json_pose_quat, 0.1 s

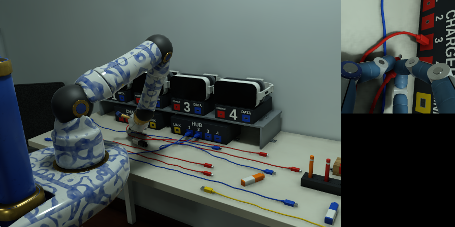R 584 273 31, 46 70 -55, 87 -25 42, 2, tips 0 -12 145, 2 1 141, -9 9 146. Base. Camera -520 -771 612, 75 57 -33, 58 -81 -6
{"arm": {"position": [0.584, 0.273, 0.031], "rotation": [0.108, -0.641, -0.603, -0.463], "gripper": 0.002, "thumb": [0.000, -0.012, 0.145], "index": [0.002, 0.001, 0.141], "middle": [-0.009, 0.009, 0.146]}, "base": [0.000, 0.000, 0.000]}

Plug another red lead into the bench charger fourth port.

{"arm": {"position": [0.588, 0.274, 0.032], "rotation": [0.064, -0.688, -0.545, -0.475], "gripper": 0.000, "thumb": [0.000, -0.001, 0.139], "index": [-0.005, -0.002, 0.137], "middle": [0.004, -0.003, 0.136]}}
